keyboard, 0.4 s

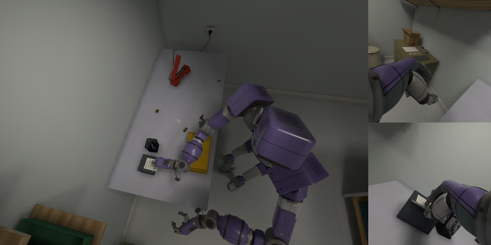R -281 1136 264, -57 81 14, -78 -59 19, 10, tips 15 35 124, 24 60 125, 6 60 125, -11 40 66. L -127 1095 -55, -65 64 41, 53 0 85, 46, tips 15 -16 124, 24 -77 125, 6 -77 125, -10 -40 66. Base. Camera 1972, -7 89 46, 100 8 0

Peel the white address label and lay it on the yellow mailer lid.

R> d2 r3 x2 thumb 0 -1 1 middle 0 -1 0 ring 1 0 1
